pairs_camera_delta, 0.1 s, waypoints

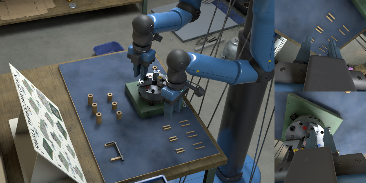R 11 -64 1752, -4 75 66, -82 -40 40, 19. L 122 69 1598, -3 75 66, 63 -50 59, 40. Base. Camera 1250, 4 -75 -66

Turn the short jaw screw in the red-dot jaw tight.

R: position x=-5 y=+0 z=+0 rotation rx=+0.1 ry=+0.2 rz=-0.4 grip=+1 | L: position x=+2 y=-1 z=-1 rotation rx=+0.1 ry=+0.1 rz=-0.1 | base forward=-1 left=+0 turn_left=+0.0
